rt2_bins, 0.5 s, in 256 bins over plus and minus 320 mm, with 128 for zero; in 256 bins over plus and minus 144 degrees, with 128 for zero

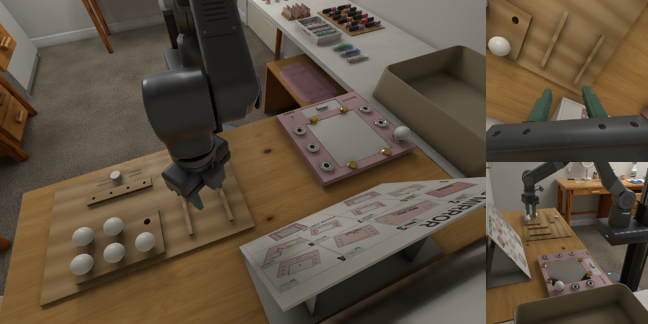R 623 -133 148, 0 0 -100, -54 84 0, 48. Base. Camera 858 -136 553, -56 19 -81, 36 93 -3

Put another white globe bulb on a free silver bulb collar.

0 130 79 116 128 128 149 143 128 128 128
